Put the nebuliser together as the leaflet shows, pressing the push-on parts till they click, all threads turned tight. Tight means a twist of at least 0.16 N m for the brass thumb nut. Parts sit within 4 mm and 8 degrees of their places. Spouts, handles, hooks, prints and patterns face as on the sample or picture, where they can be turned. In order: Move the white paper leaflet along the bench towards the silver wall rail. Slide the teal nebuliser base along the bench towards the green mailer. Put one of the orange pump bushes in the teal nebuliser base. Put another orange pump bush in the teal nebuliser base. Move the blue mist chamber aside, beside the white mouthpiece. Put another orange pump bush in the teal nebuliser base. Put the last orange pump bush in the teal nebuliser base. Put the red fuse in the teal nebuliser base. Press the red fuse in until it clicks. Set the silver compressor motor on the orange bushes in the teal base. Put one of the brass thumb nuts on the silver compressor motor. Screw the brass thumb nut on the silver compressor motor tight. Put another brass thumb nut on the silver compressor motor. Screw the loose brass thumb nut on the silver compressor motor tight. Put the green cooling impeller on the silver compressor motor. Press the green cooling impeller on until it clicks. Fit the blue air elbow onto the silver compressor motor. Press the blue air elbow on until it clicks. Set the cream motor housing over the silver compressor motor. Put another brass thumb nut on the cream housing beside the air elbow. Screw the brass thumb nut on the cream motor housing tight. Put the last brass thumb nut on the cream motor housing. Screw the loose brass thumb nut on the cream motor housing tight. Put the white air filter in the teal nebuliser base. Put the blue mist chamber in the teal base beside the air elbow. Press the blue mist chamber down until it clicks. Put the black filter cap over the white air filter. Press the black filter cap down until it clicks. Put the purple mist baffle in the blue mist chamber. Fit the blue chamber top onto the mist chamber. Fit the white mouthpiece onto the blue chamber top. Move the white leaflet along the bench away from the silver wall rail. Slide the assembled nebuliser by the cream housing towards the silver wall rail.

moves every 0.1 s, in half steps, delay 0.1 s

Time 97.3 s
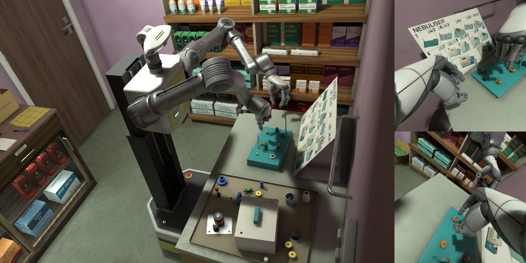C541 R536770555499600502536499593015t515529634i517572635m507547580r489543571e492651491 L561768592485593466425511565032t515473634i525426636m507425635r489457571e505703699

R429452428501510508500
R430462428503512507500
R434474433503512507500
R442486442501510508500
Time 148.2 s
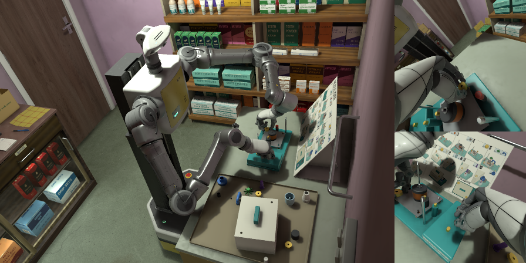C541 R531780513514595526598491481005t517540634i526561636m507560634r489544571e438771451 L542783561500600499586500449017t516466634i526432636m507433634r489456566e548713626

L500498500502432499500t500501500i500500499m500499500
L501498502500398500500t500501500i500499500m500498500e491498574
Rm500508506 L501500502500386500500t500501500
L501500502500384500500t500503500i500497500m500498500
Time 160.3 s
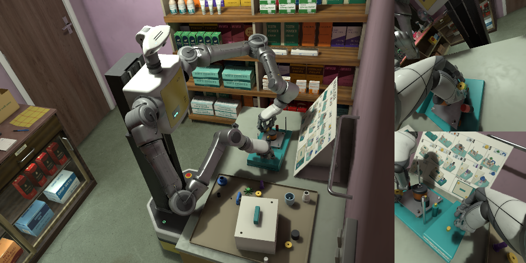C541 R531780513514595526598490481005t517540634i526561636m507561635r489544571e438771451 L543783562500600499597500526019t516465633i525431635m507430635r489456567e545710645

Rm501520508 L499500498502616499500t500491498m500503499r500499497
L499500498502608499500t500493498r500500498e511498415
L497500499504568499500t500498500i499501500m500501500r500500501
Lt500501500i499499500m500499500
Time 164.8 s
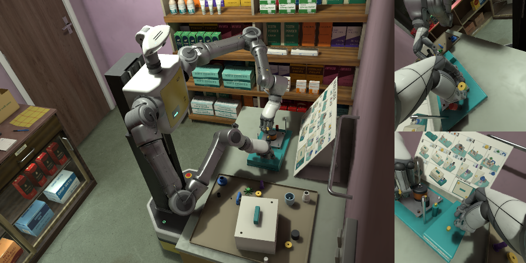C541 R531780513514595526598490481006t517540634i526561636m507561635r489544571e438771451 L543783562500600500558500581020t516467634i526430635m507430636r489456571e539707661

Rm501519507 L500500496501610502500t500497499i500503499m500503498r500500497
L499500496501614502500t500496499i500503499m500504499r500500497
L499500496502614499500t500494498i499504499r500500497e527508396
L499500498502616499500t500493498m500504499r500500497
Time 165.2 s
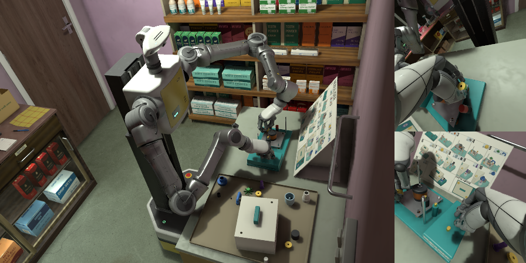C541 R531780513514595526598491481005t517540634i526561636m507561635r489544571e438771451 L543783562500600499596500526019t516466633i526430635m507431635r489456567e545710645

Rm501519508 L497500499501616497500t500491497i499504499r500499497
L497500499502608499500t500493498i500503499e510502417
L500498500504568499500t500497500i500501500m500501500r500500501
L500500500504524499500t500500501i500499500m500499500r500501502
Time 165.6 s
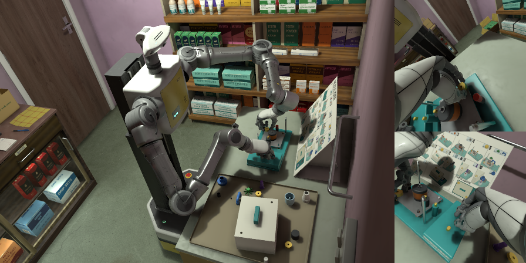C541 R531780513514595526598491481005t517540634i526561636m507561635r489544571e438771451 L543783562499600499586500449018t516466633i525431635m506433635r489456563e548711627

Rm500518508 Lt500501500i500499500m500499500
Li500498500m500498500
L500500500t500500499
Rm500517508 Li500499500
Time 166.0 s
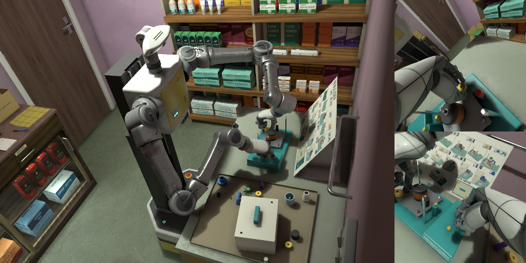C541 R531780513514595526598491481005t517540634i526561636m507562635r489544571e438771451 L543783562500600500580500440022t516468634i525430635m506431635r489456565e549711625

L500500500500492500500i500501500
L500500500500454500500i500501500
L501500502500414500500e494502558
L501500504500390500500
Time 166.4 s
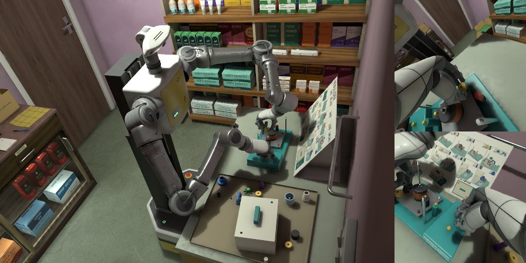C541 R531780513514595526598490482005t517540634i526561636m507561635r489544571e438771451 L543783562500600500587500450022t516468633i525430635m506430635r489456565e548711627

Rm500517508 L501500504500384500500e482494596
Rm500516508 L501500502500384500500
L501500502498384501500m500499500r500500501
L501500502498384501500e466482602
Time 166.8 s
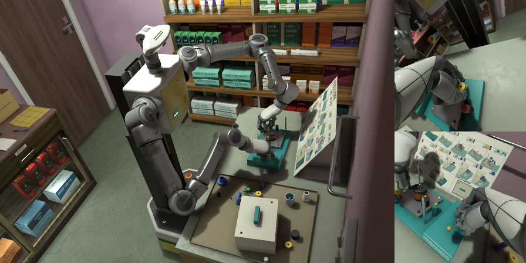C541 R531780513514595526598490482005t517540634i526561636m507561635r489544571e438771451 L543783562501600501594499535022t516468633i525430635m506430635r489457565e545710644

L501500502498390501500t500501501r500500506
L499498498498430501500t500498501i500498501
Rm501516508
Lt500499500i500501500m500501500
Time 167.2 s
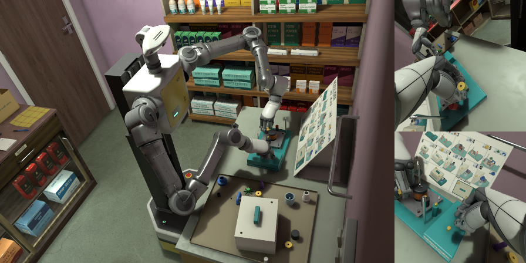C541 R531780513514595526598490481005t517540634i526561636m507562635r489544571e438771451 L543783562500600501557499582023t516468634i525428636m506428635r489457571e539706661

L500502500498508501500t500494498i500505499m500505499r500500499
L500500500499546498500t501490497i499507498m500507498r500500497
L499500498499588498500t500502500i500501500m501500500r500500501
L499500496500610500500t500499500i500502499m500502499r500500501e535516406
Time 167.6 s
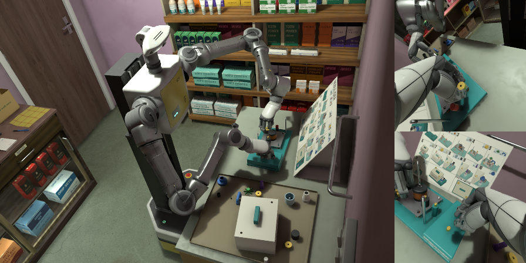C541 R531780513514595526598490481005t517540634i526561636m507561635r489544571e438771451 L543783563501600500572499569017t516464633i525430635m506431635r489457569e540707659

L499498496501616502500t500494499i500504499m500503499r500500499
L499498498502616499500t501488497i499505499m500505498r500500497
L499500498502616499500t501489497r500500497e522506398
Rm500517508 L497500499502614499500t501488497i499505499m500505499r500500497
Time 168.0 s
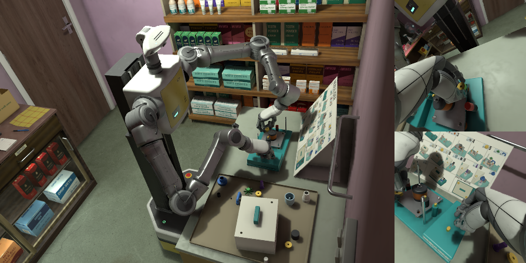C541 R531780513514595526598490481005t517540634i526561636m507560635r489544571e438771451 L543783562500600499600500506017t516465634i526432635m506431635r489457569e546711640

L497498499504608499500t501491498i500503499m500504499
L497498499504568499500t500497499i500501500m500501500r500500501
L498500501504518499500t500500499i500499500m500499500e502494482
Rm500517508 L499500503502456499500i500499500m500498500
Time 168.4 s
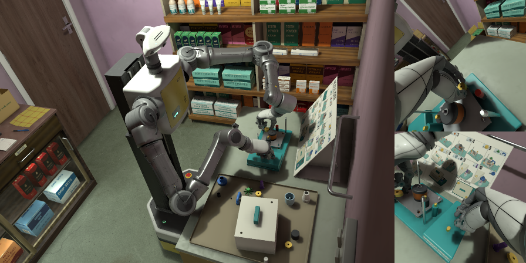C541 R531780513514595526598490482005t517540634i526561636m507561635r489544571e438771451 L543783562500600500580500440018t516466634i526432635m506432635r489457567e548711625

L501500502502412499500t500500499i500498500m500498500
Rm500518508 L501500502500388500500i500498500m500498500e489502579
L501500504500384500500t500501500i500498500m500498500
L501500504500384500500t500500501m500499500e477488600
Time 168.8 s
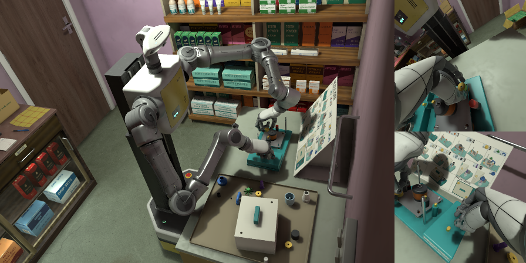C541 R531780513514595526598490482005t517540634i526561636m507561635r489544571e438771451 L542783562500600500599500485022t516468634i526430635m507430635r489456568e547711634

L501500502500382500500
L500500500498382501500t500501500r500500501
L501500502498390501500t500499500i500501500m500501500r500500503
L500498500498430501500t501497500i500504500m500504500
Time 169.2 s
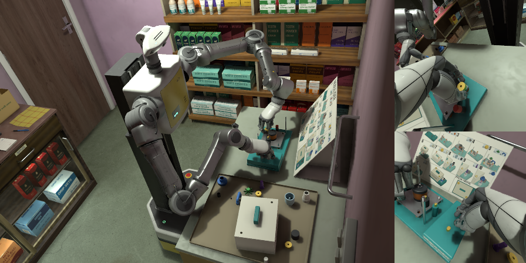C541 R531780513514595526598490482005t517540634i526561636m507561635r489544571e438771451 L543783562501600501579499562023t515469634i526429635m507429635r489457568e542708654

Lm500499500
Rm501518507 Lt500499500i500499500m500501500
L502500499498508501500t500496499i499500500m500502499r500500499
L500500500500546500500t500492498i499503499m500504499r500500497e515508467
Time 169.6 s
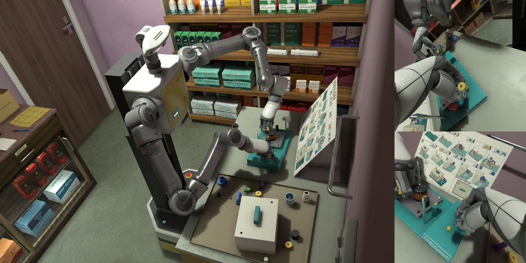C541 R531780513514595526598490482005t517540634i526561636m507561635r489544571e438771451 L543783562500600500557500582021t516467634i526430635m507429635r489456571e539707661

L499500498499588498500t500496499i500502499m500503499
L499500496500610500500t500497499i500503499r500500497e535516406
L499500496501614502500t500495498m500504498r500500497
L499500496502616499500t500493498r500500497e529508393
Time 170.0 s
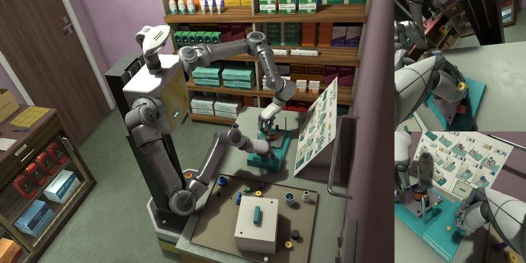C541 R531780513514595526598491481005t517540634i526561636m507561635r489544571e438771451 L543783563501600499589500545018t516465634i526431635m507430635r489456568e543709650

L499500496502616499500t500492497i499503499r500500497
Rt500500501 L497498497502616499500t500490497m500504499r500499497e517498402
L497500499502608499500t500492498m500503499r500500498
Rm500517508 L497498499504568499500t500497500i500501500m500501500r500500501
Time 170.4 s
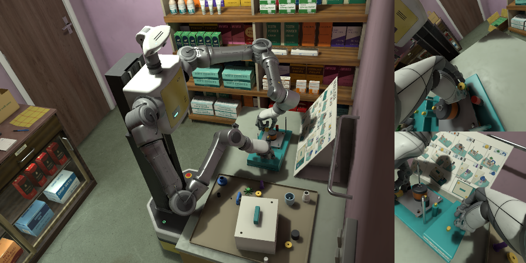C541 R531780513514595526598491481005t517540634i526561636m507561635r489544571e438771451 L543783562500600499591500458018t516466634i525432634m507431635r489456564e548710631

Rt500499500 Lt500500501i501499500m500499500
Lt500500499m500498500
Lt500500499i500498500m500498500
Lt500500499i500498500m500498500
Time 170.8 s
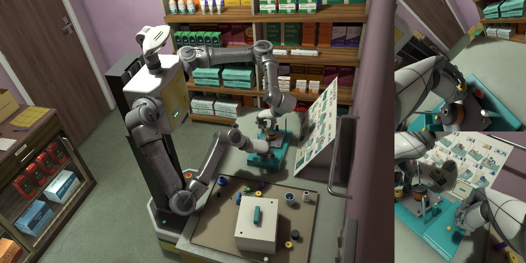C541 R531780513514595526598491482005t517541634i526561636m507561635r489544571e438771451 L543783562500600500580500440021t516468634i526431634m507430635r489456565e549710625

Rt500498500 Lm500499500
L500500500500492500500m500501500
Rm500516508 L500500500500454500500m500501500
L500500500500414500500
L501500502500390500500t500499500e489500579
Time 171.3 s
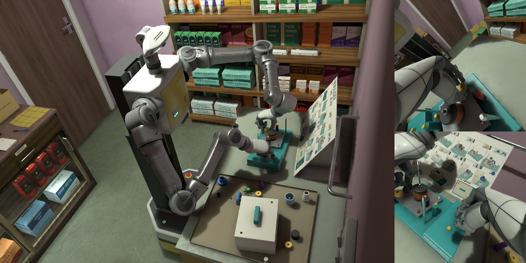C541 R531780513514595526598490482006t517539634i526561636m507561635r489544571e438771451 L542783562500600500587500450023t515468634i526430634m507429635r489456565e548710627

L501500502500384500500
Rt500500501m501516508 L501500502498384501500e476490603
L501500502498384501500
Rt500501500 L501500502498384501500
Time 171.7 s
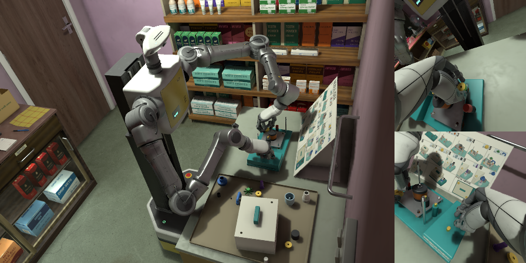C541 R531780513514595526598490482006t517539634i526561636m507561635r489544571e438771451 L543783562501600501599499516022t515468634i526430634m507429635r489456565e545710644

L501500502498392501500i500499501m500500501r500500506e465476590
L498498501498430501500t500497501i500502501m500504501
Li500503501m500499501r500500505
Li500505500m500500499
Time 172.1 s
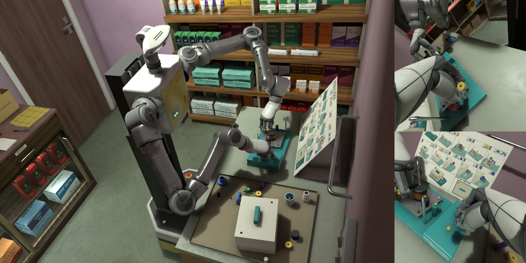C541 R531780513514595526598490481005t517540634i526561636m507561635r489544571e438771451 L542783563500600501558499582022t516467634i526429635m507429636r489456570e539705660

Rm500516507 L502502499498508501500t500497498i500501499m500503498
L502502499498546501500t500492497i499502499m500506498r500500497
L501502497500588500500t501491496i499503498m500506498
Rm500517507 L499500496500612500500t500492497i499505498m500507498r500500497
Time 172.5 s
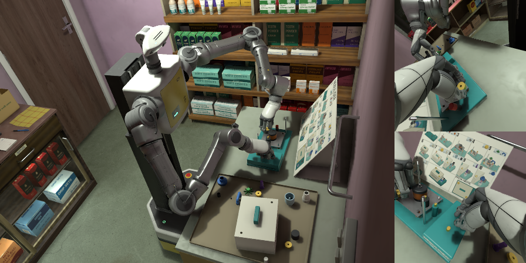C541 R531780513514595526598490481005t517540634i526561636m507561635r489544571e438771451 L543783563500600500566500576018t516465634i526431635m507430635r489456571e540706659

L499498496500616500500t500491497i499505498r500500497e533514398
L499498496500616500500t500490497i499504499r500500497
L499498496502616499500t500490497r500500497e523502395
L497498497502616499500t500490497r500499497
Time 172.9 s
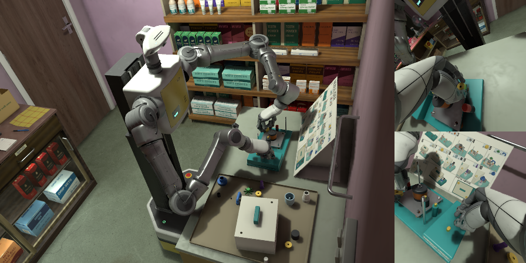C541 R531780513514595526598491481005t517540634i526561636m507561635r489544571e438771451 L543783562500600499600500507017t516465633i525433634m507431635r489456566e546710641

L497498497504608499500t500492498i500502500m500503499r500500498
Rm501517508 L497498497504570499500t500497500i500501500m500501500r500500501
L497498499502520499500t500499500i500499500m500499500
Rt500499500 L498500501502458499500t500500499m500499500e498494524
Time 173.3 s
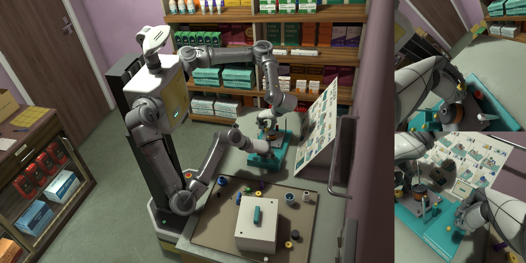C541 R531780513514595526598491482005t517540634i526561636m507561635r489544571e438771451 L543783562500600500581500442018t516467634i525433635m507432635r489456564e548711625

L498500501502412499500i500498500m500498500
L501500502500390500500t500500499i500498500
L501500502500386500500e482496596
L501500502500384500500t500499500
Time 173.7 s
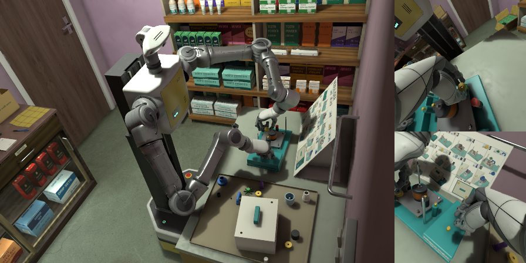C541 R531780513514595526598490482006t517540634i526561636m507561635r489544571e438771451 L542783562500600500599500486022t516468633i525431635m507430635r489456565e547711635

L501498502500384500500i500501500
Rm500517508 L501498502498384501500e466480602
L501498502498392501500t500501501i500499501m500502500r500501506
L500498500496430501500t500498501i500498501m500504500
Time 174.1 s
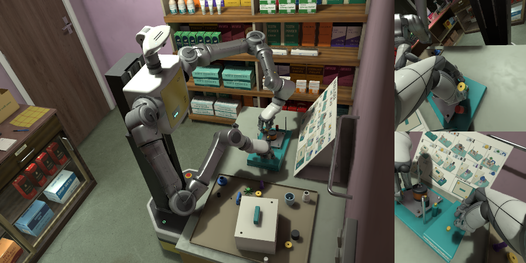C541 R531780513514595526598490481006t517540634i526561636m507561635r489544571e438771451 L542783562501600501579499562022t516468633i525430635m507429635r489456565e542708654

Lm500501500
Lt500499500i500501500m500502499
L501502497500508500500t500495498i500504499m500503498r500499498
L499502498500546500500t500492497i500506498m500506498r500500497
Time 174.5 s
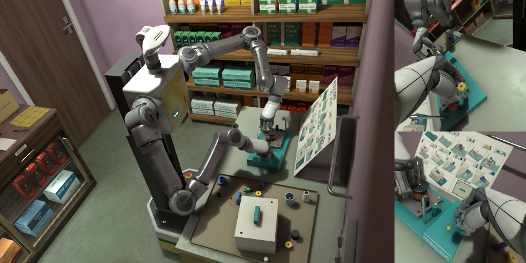C541 R531780513514595526598490481006t517539634i526561636m507561635r489544571e438771451 L542783562500600500556500583021t516467634i525429636m507430636r489457571e539706661

L499500498499588498500t500492497m500505498r500500497
Rm500517507 L499498496500610500500t500492498i499505499m500506498r500500497e534516408
L499498496500616500500t500490498m500506498r500500497
Rm500518508 L499498496502616499500t500490497r500500497e529506393
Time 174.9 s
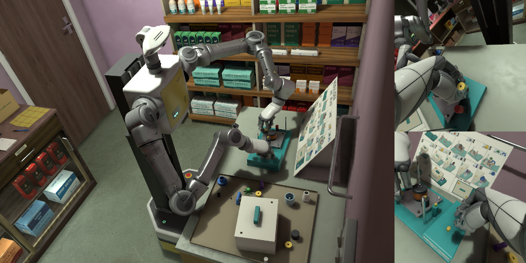C541 R531780513514595526598490481006t517539634i526561636m507561635r489544571e438771451 L543783563501600499584500554018t516465633i526432635m507431635r489457568e543709650

L499498496502616499500t500489497r500500497
Rm501518508 L497500497502616499500t501489497r500499497
L497500499502608499500t500492498i500503499m500504499r500500498e511500415
L497498499504570499500t500497500i500501500m500501500r500500501
